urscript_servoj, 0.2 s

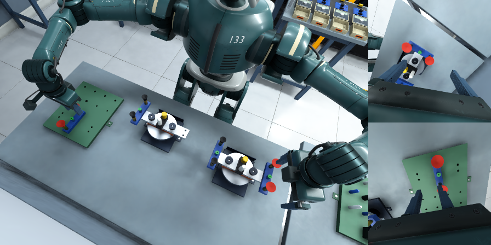R joints 81 68 -79 96 -93 94 27, 456 -392 118, -1 -1 -100, 1 -100 1, 39. L joints 93 70 -75 108 -83 107 -31, 407 346 216, -1 1 -100, 94 33 -1, 110. Torso joints 400. Base. Camera 629 108 757, -44 -15 -89, -43 90 6
servoj([1.4224, 1.1886, -1.3790, 1.6716, -1.6224, 1.6459, 0.4674]) # right
rq_move(164) # right
servoj([1.6279, 1.2144, -1.3171, 1.8882, -1.4506, 1.8667, -0.5359]) # left
rq_move(0) # left
set_torso([0.400])
set_base([0.000, 0.000, 0.0000])

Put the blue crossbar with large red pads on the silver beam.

servoj([1.3838, 1.1681, -1.4137, 1.5509, -1.6530, 1.5763, 0.3686]) # right
servoj([1.6296, 1.2138, -1.3165, 1.8873, -1.4494, 1.8693, -0.5358]) # left
set_torso([0.399])
